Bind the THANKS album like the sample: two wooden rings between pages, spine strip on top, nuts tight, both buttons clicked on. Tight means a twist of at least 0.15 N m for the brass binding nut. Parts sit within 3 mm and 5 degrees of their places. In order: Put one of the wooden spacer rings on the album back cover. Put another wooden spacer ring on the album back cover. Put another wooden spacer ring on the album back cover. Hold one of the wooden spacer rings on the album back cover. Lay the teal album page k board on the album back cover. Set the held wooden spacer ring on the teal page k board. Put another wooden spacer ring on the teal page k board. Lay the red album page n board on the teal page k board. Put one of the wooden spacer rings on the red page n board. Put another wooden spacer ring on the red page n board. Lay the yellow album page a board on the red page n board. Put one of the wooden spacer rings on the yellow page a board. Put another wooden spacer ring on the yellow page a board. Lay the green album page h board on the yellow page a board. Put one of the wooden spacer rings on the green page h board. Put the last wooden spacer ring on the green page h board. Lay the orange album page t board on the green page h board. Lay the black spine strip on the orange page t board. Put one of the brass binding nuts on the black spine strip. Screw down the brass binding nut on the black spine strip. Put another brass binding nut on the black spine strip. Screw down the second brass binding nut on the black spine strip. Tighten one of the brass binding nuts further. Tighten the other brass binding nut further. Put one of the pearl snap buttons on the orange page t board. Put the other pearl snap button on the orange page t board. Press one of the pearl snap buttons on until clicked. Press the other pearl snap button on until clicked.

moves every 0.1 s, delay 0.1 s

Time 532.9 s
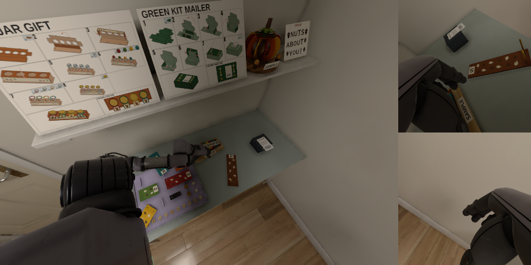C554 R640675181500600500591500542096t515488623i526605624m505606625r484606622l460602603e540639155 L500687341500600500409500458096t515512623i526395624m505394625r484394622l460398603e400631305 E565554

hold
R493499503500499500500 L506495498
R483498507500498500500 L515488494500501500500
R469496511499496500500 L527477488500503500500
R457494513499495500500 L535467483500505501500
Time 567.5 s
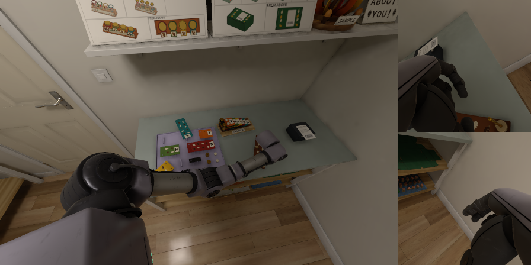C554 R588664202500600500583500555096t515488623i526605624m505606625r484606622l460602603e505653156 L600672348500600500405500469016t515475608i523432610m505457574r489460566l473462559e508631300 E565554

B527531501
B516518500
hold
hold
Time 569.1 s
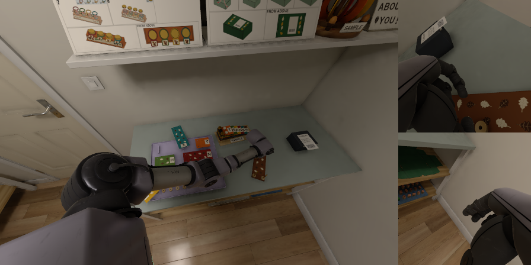C554 R588664190500600500584500555096t515488623i526605624m505606625r484606622l460602603e504653144 L596689347500600500402500479016t515475608i523432610m505457574r489460566l473462559e507629298 E565554

hold
hold
L500500500
L500502500
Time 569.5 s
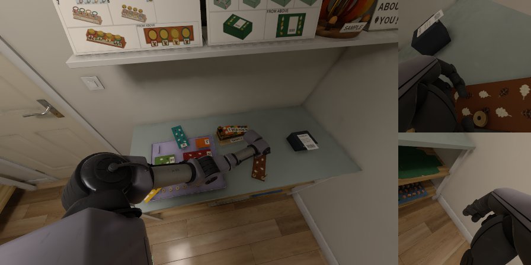C554 R588664190500600500584500555096t515488623i526605624m505606625r484606622l460602603e504653144 L595691348500600500402500480016t515475608i523432610m505457574r489460566l473462559e507628299 E565554

L498512499
L496521498
L495523497
L498516498
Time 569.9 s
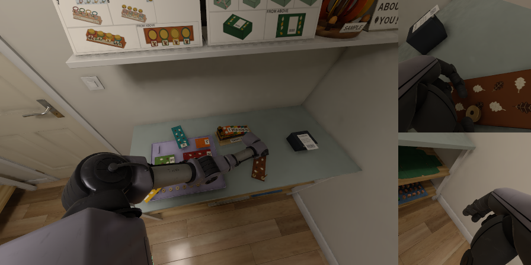C554 R588664190500600500584500555096t515488623i526605624m505606625r484606622l460602603e504653144 L594698347499600500402499480016t515475608i523432610m505457574r489460566l473462559e507628299 E565554

L500508500
hold
hold
hold
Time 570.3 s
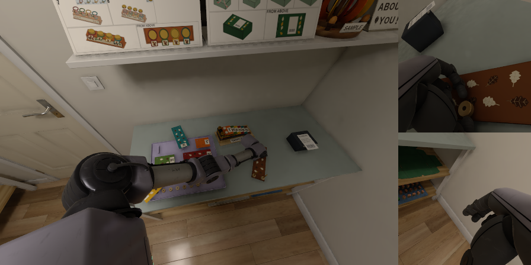C554 R588664190500600500584500555096t515488623i526605624m505606625r484606622l460602603e504653144 L594700347500600500402500480015t515475608i523433609m505457574r489460566l473462559e508627299 E565554

Lt500499500i500501500
Lt500496500i499504500
Lt500495500i499505500
hold
Li499505500
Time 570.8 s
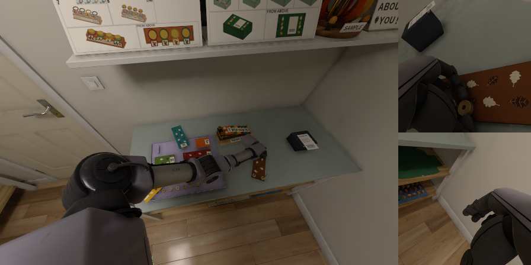C554 R588664190500600500584500555096t515488623i526605624m505606625r484606622l460602603e504653144 L594700347500600500402500480009t515471608i522437609m505457574r489460566l473462559e508627299 E565554

hold
Lt501501499i500501499
Lt501498498i500502498m500500497r500500497l500500498
Lt501498499
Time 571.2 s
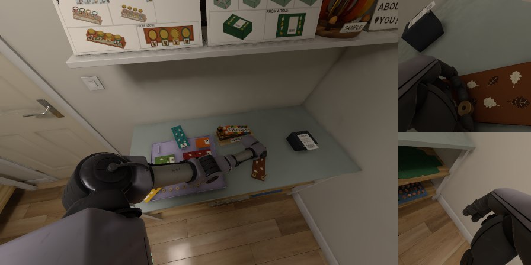C554 R588664190500600500584500555096t515488623i526605624m505606625r484606622l460602603e504653144 L594700347500600500402500480009t516471608i522439609m505457573r489460565l473462559e508627299 E565554

Lt500496499i500504499m500500497r500500497l500500497
Lt500498500i500502500m500500497r500500497
Lm500500497l500500498
Lr500499498l500499498
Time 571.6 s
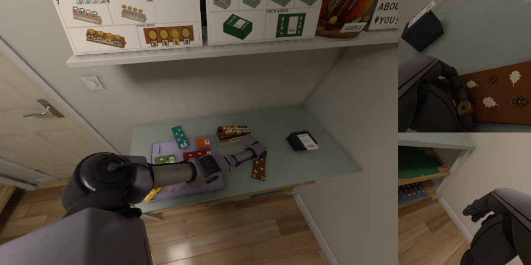C554 R588664190500600500584500555096t515488623i526605624m505606625r484606622l460602603e504653144 L594700347500600500402500480008t515471608i522439609m505457569r489460561l473462556e508627299 E565554

hold
hold
L500494500
L499488499
L490480497
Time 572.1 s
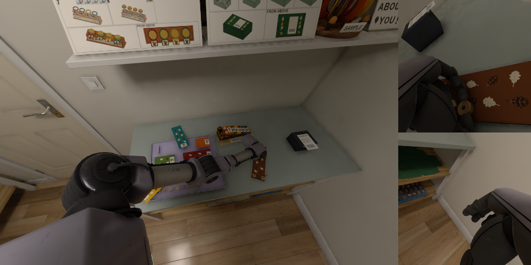C554 R588664190500600500584500555096t515488623i526605624m505606625r484606622l460602603e504653144 L594699347500600500402500480008t515471608i522439609m505457568r489459560l473461554e506629299 E565554

L477477493
L460475488500499500500
L449475484500498500500
L444476483t500497499i500503499
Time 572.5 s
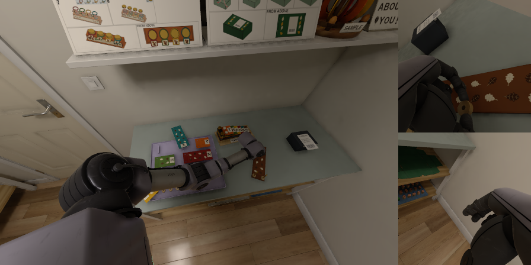C554 R588664190500600500584500555096t515488623i526605624m505606625r484606622l460602603e504653144 L580688343500600501402500478008t515471608i522439609m505457568r489459560l473461554e490643293 E565554

L444476483499498500500t500496499m500499499
L445476484i500504499r500499499
L444476483499498501500t501496499m500499498r500499498l500499499
L444476483t501496499i500505498m500500498l500499498
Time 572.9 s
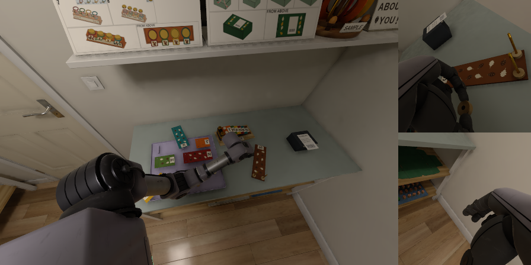C554 R588664190500600500584500555096t515488623i526605624m505606625r484606622l460602603e504653144 L560679337501600501403501476008t515470608i522439610m505456567r488459560l473461554e469653288 E565554

L445476483499498501500r500499498
L445476483m500500499
L446477483499498501500
L455481486
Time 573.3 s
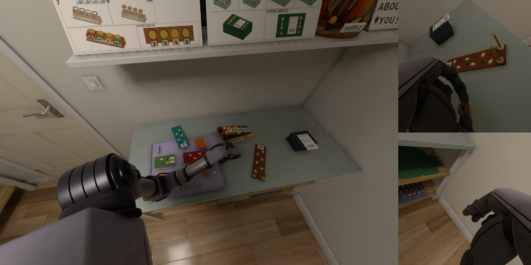C554 R588664190500600500584500555096t515488623i526605624m505606625r484606622l460602603e504653144 L537669330500600501404501474008t515470608i522440610m505456565r488458557l472461552e447655289 E565554

L466485490
L482492495
L494498498
L500500499500500500500t501497500i500503499
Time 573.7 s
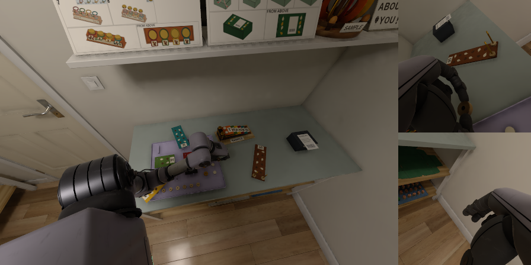C554 R588664190500600500584500555096t515488623i526605624m505606625r484606622l460602603e504653144 L525664326500600500404500473008t515470608i522440610m505456565r488458557l472461552e436653292 E565554

L500500500m500500501r500501502l500500501
Lm500500502
Lr500501502l500501502
B500501504
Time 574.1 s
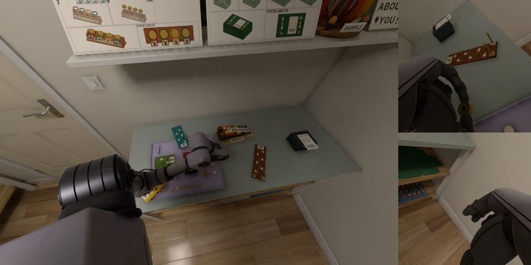C554 R588664190500600500584500555096t515488623i526605624m505606625r484606622l460602603e504653144 L525664326500600500404500473008t515471609i522440610m505456567r488459559l473461554e436653292 E565554

B499503511
B499505520
B498507528
B498509537
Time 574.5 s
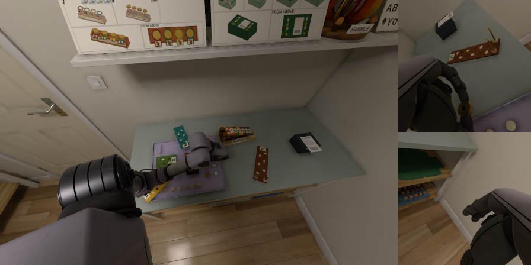C554 R588664193500600500583500556096t515488623i526605624m505606625r484606622l460602603e505653147 L523664328500600500404500471008t515471609i522440610m505456567r488459560l473461554e433653292 E565554

B497511544
B497513552
B496514558
B496516563
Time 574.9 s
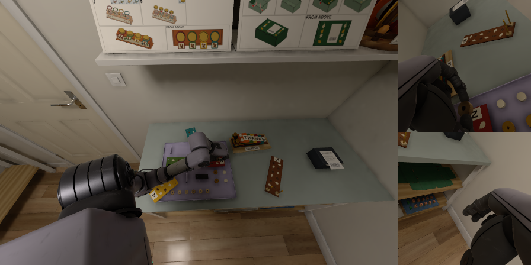C554 R586664195500600500582500557096t515488623i526605624m505606625r484606622l460602603e505654148 L519665329500600500405500469008t515471609i522440610m505456567r488459560l473461554e429654292 E565554

B496517569
B496518574
B495519578
B494520582
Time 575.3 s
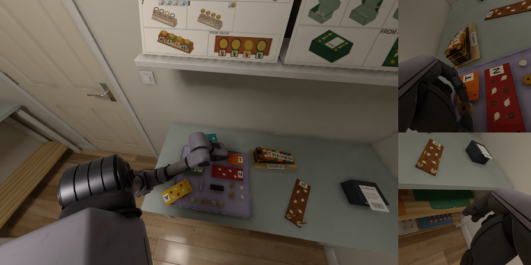C553 R586665202500600500581500559096t515488623i526605624m505606625r484606622l460602603e506655154 L516665335500600500405500467008t515471609i522440610m505456567r488459560l473461554e426655296 E565554

B494521587
B494522587
B494522588
B494522590
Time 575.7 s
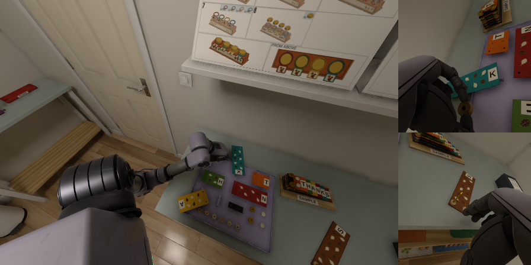C554 R587665196500600500580500559096t515488623i526605624m505606625r484606622l460602603e507655149 L516665328500600500406500467008t515471609i522440610m505456567r488459560l473461554e425654289 E565554

B494521587
B494522588
B494521584
B495520581
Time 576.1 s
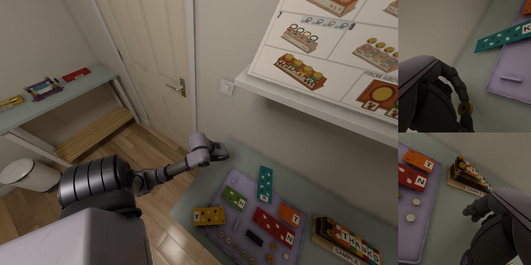C553 R588663201500600500580500560096t515488623i526605624m505606625r484606622l460602603e509653153 L517663333500600500406500467008t515471609i522440610m505456567r488459560l473461554e427652293 E565554

B495519577
B495518573
B496517568
B496515564
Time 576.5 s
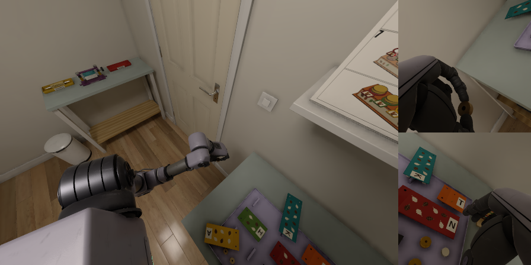C553 R589665201500600500579500561096t515488623i526605624m505606625r484606622l460602603e509655150 L516665332500600500406500465008t515471609i522440610m505456567r488459560l473461554e429655292 E565554

B497514558
B497512550
B498511541
B498509534
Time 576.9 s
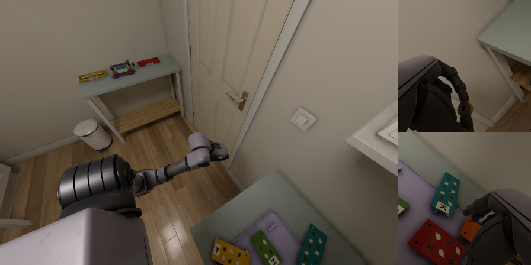C554 R591662197500600500582500557096t515488623i526605624m505606625r484606622l460602603e509652150 L524662331500600500405500469008t515471609i522440610m505456567r488459560l473461554e434652294 E565554

B498507527
B499504518
B499502509
hold
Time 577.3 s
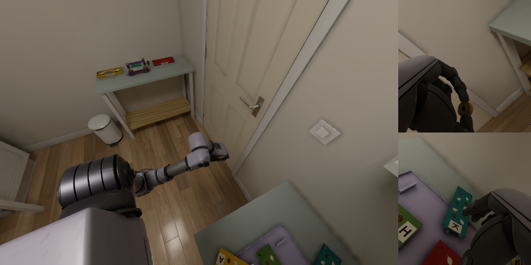C553 R586661192500600500584500555096t515488623i526605624m505606625r484606622l460602603e503651147 L523661328500600500404500472008t515471609i522440610m505456567r488459560l473461554e434651294 E565554

hold
hold
hold
E498500
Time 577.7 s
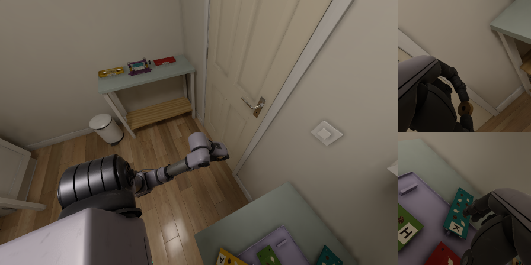C554 R589666192500600500584500555096t515488623i526605624m505606625r484606622l460602603e505656146 L526666328500600500404500472008t515471609i522440610m505456567r488459560l473461554e436656293 E565554

E484503
E459508
E426514
E394520
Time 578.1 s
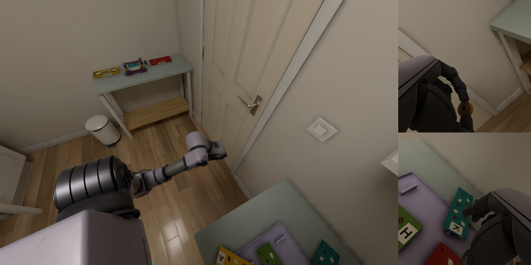C553 R587661193500600500583500556096t515488623i526605624m505606625r484606622l460602603e504651146 L522661328500600500404500471008t515471609i522440610m505456567r488459560l473461554e433651292 E560554

E366525
E346528
E337530
E336530
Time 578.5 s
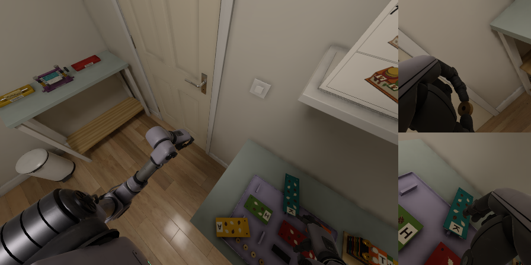C558 R598661234500600500550500587096t515488623i526605624m505606625r484606622l460602603e544651156 L481662327500600500427500432008t515471609i522440610m505456567r488459560l473461554e417651256 E530560

E346528
E365525
E393520
E428514
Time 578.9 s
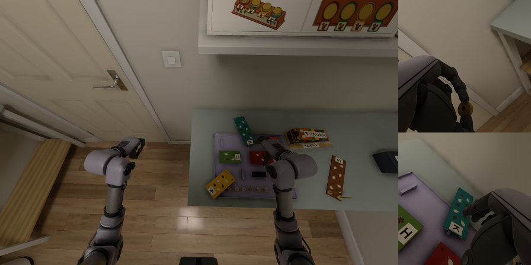C565 R579659294500600500488500599096t515488623i526605624m505606625r484606622l460602603e584648199 L430659298500600500483500402008t515471609i522440610m505456567r488459560l473461554e421648202 E494567

hold
hold
hold
hold
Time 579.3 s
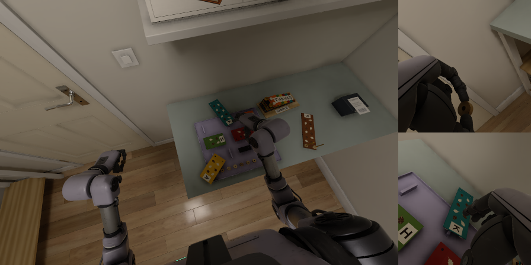C569 R557661319500600500457500590096t515488623i526605624m505606625r484606622l460602603e591651230 L414661275500600500515500401008t515471609i522440610m505456567r488459560l473461554e436650182 E483569

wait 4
Rr501492501l500499501
Rr503462496l504480506
Rr505438470l511449497
Rr504447450l512439470
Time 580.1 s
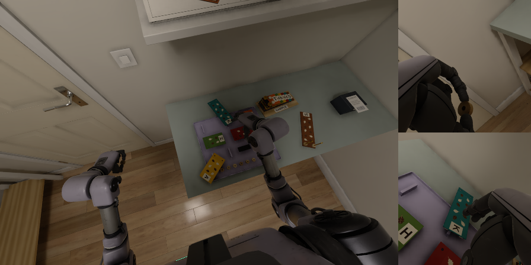C569 R556661320500600500456500590096t515488623i526605624m505606625r486580621l463589608e591651231 L414661274500600500516500401008t515471609i522440610m505456567r488459560l473461554e437650181 E483569

Rr501473454l507460452
Rr500495473l502486463
Rr500500491
Rr500501496l500500495
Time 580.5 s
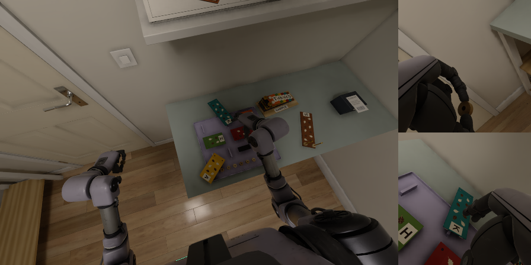C569 R556661320500600500456500590096t515488623i526605624m505606625r489539568l473537563e591651231 L414661274500600500516500401008t515471609i522440610m505456567r488459560l473461554e437650181 E483569

R499502504500503500500t500503501i500497501m500497500l500501497
R496504510500508500500t500505501i500495501m500495500
R491507519499514499500m500495500
R487510526499520499500t500504501i500497500m500496500
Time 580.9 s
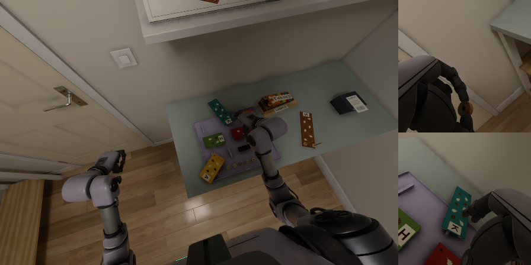C569 R555662322500600500462500593095t515492624i525601626m505603625r489540566l473538560e581653233 L414661274500600500516500401008t515471609i522440610m505456567r488459560l473461554e437650181 E483569

R484512531498524498500t500512502i500495501m500495500r500500499l500500499
R484514534498527498500t500501500i500499500m500499500l500500499
R483514536499528497500l500499500
R483515537499528497500t500495499m500501500l500500501
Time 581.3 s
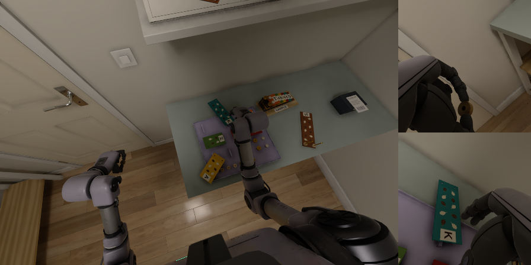C569 R549667335501600496496504600086t515498625i525598626m505599625r489540566l473538559e557652242 L414661274500600500516500401008t515471609i522440610m505456567r488459560l473461554e437650181 E483569

R482514536500528497500
R483514536500528496500
R484514535500528496500
R483514537500528496500
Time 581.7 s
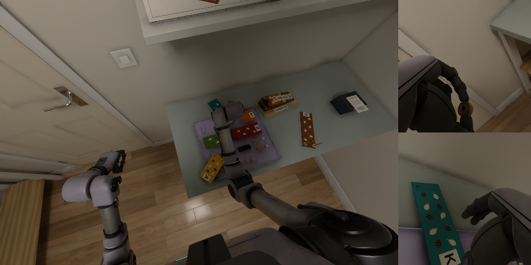C569 R542673349504600494534505594090t515494624i525599626m505599625r489540566l473538560e543646254 L414661274500600500516500401008t515471609i522440610m505456567r488459560l473461554e437650181 E483569

R485513534500528496500
R488514528500528496500
R493514519501526497500
R498513510501524497500
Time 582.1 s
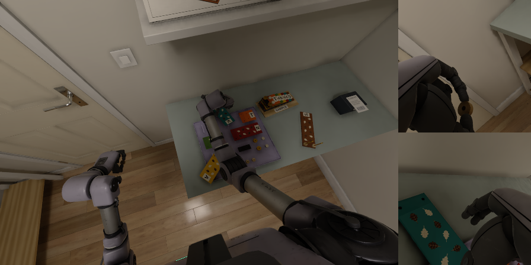C569 R536679362506599491571502570090t515494624i525599626m505599625r489540566l473538560e536636270 L414661274500600500516500401008t515471609i522440610m505456567r488459560l473461554e437650181 E483569

R501512503500520497500
R502511500500513498500
R502509500500507499500
R501507500500504500500
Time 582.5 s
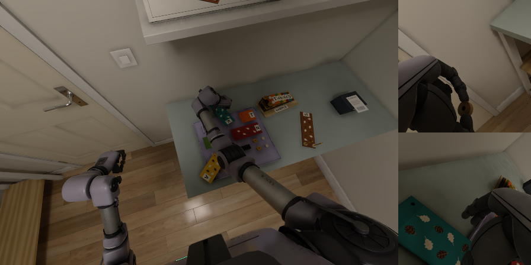C569 R537684363507599490584499554090t515494624i525599626m505599625r489540566l473538560e535631276 L414661274500600500516500401008t515471609i522440610m505456567r488459560l473461554e437650181 E483569

hold
hold
R500501500500500500500
hold
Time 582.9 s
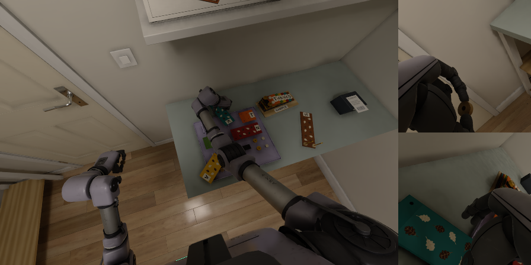C569 R537685363507599490585499552090t515494624i525599626m505599625r489540566l473538560e535631276 L414661274500600500516500401008t515471609i522440610m505456567r488459560l473461554e437650181 E483569

hold
R502510501
R504520502500501500500
R504522501
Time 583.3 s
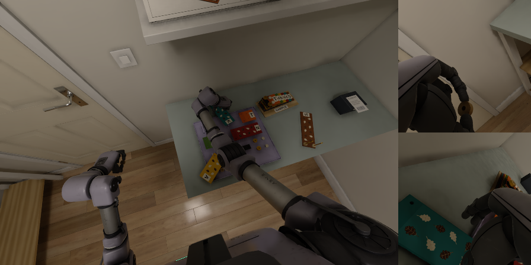C569 R537687363507599490585499552090t515494624i525599626m505599625r489540566l473538560e535630277 L413661274500600500516500401008t515471609i522440610m505456567r488459560l473461554e437650181 E483569

R502515501
R500507500
hold
hold
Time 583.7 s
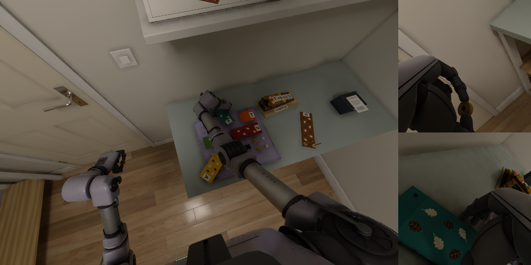C569 R538693364507599490586499552090t515494624i525599626m505599625r489540566l473538560e536629278 L414661274500600500516500401008t515471609i522440610m505456567r488459560l473461554e437650181 E483569

hold
Rt500502500i500499500m500498500
Rt500505500i500495500m500495500
Rt500508500i499492500m500492500
Rt500510500i499490500m500490500
Ri499495500m500494500
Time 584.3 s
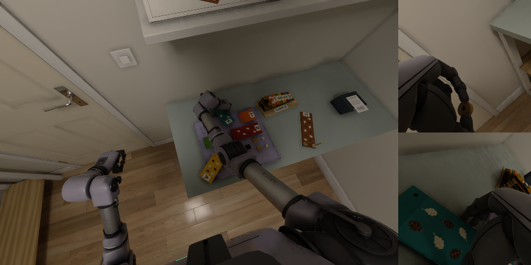C569 R538693364507599490586499552077t515501625i525592626m505593625r489540566l473538560e536629278 L414661274500600500516500401008t515471609i522440610m505456567r488459560l473461554e437650181 E483569

Rt500504500i500499500m500498500l500500499
Rt500509501i500497501m500497500r500500498l500500497
Rt500514500i500494500m500495499r500500497
Rt500513500r500500497l500500497
Rt501513500i500493500m500493500r500500497l500500498
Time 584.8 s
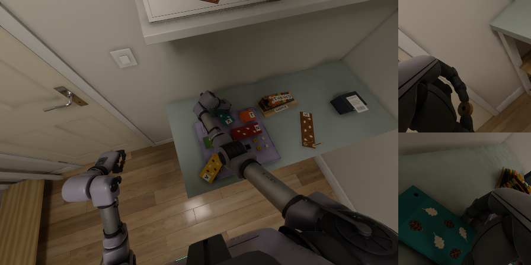C569 R538693364507599490586499552071t515505625i524590625m505590625r489540563l473538557e536629278 L414661274500600500516500401008t515471609i522440610m505456567r488459560l473461554e437650181 E483569

Rr500500497l500500498
Rl500500498
Rm500493499r500501497l500500498
hold
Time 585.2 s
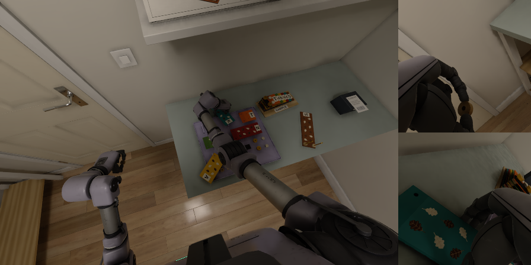C569 R538693364507599490586499552071t515505625i524590625m505590625r489540560l473538555e536629278 L414661274500600500516500401008t515471609i522440610m505456567r488459560l473461554e437650181 E483569

Rr500501497l500501498
hold
hold
R500495501r500501499l500501499
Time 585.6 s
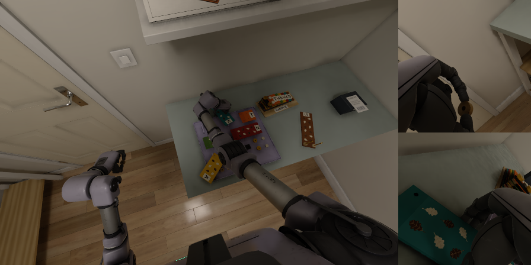C569 R538693364507599490586499552071t515504625i524590625m505590625r488541557l473538552e536629278 L414661274500600500516500401008t515471609i522440610m505456567r488459560l473461554e437650181 E483569

R500489500
R500481500501500501500
R500474499502500501500r500501499l500501499
R500463499504500502500
